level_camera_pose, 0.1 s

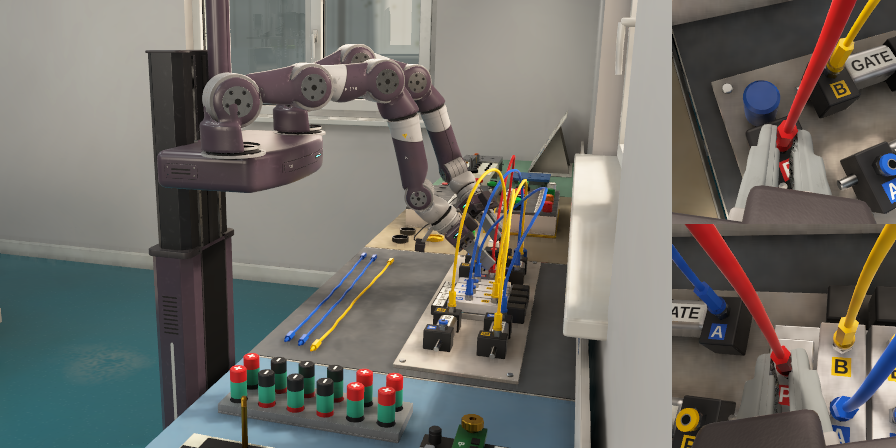R 349 478 1626, 72 70 -2, -5 2 -100, 12. L 429 479 1871, 48 69 -53, -75 0 -67, 12. Base. Camera 559, 0 23 97, 100 0 0
R587619657572570498495502400012 L607620718548569447425500433012 B500500500

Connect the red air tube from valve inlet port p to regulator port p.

R587623656568573498494502400000 L607623718546572448425499433000
